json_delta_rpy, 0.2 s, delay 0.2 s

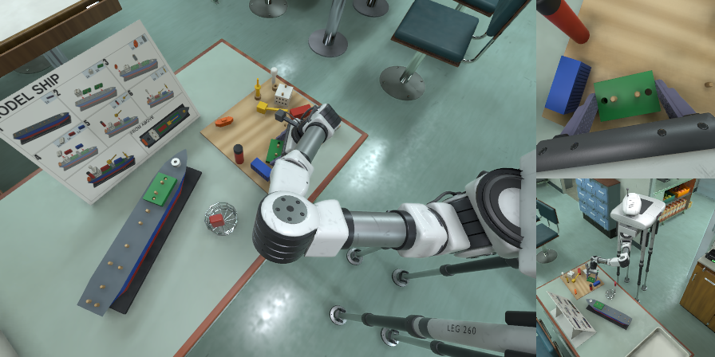R 674 -160 883, 49 9 -87, 18 -98 0, 84. Base. Camera 556 268 1625, 13 -40 -91, -92 -38 3

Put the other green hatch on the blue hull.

{"arm": {"position": {"x": 4.1, "y": 5.8, "z": 27.1}, "grip": 0.67}}
